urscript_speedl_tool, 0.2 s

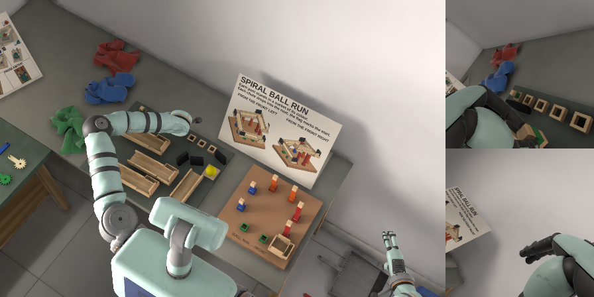R 485 1458 476, 1 82 57, 2 -57 82, 81, tips 13 -10 103, 18 89 104, 3 90 105. L -182 1651 1016, 0 100 1, 57 1 -82, 5, tips 13 -25 104, 13 -48 105, 6 -38 53. Base. Camera 2501, 1 87 49, 100 -1 0

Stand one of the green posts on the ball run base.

speedl(in_tool([-0.002, -0.001, 0.001, 0.00, 0.00, 0.00]), a=5) # right
rq_move(0) # right
set_thumb([0.000, 0.000, 0.000]) # right
set_index([0.000, 0.000, 0.000]) # right
set_middle([0.000, 0.000, 0.000]) # right
speedl(in_tool([0.014, 0.245, -0.004, 0.01, -0.03, 0.66]), a=5) # left
rq_move(255) # left
set_thumb([0.000, 0.000, 0.000]) # left
set_index([0.000, 0.000, 0.000]) # left
set_middle([0.000, 0.000, 0.000]) # left
set_base([0.000, 0.000, 0.00])
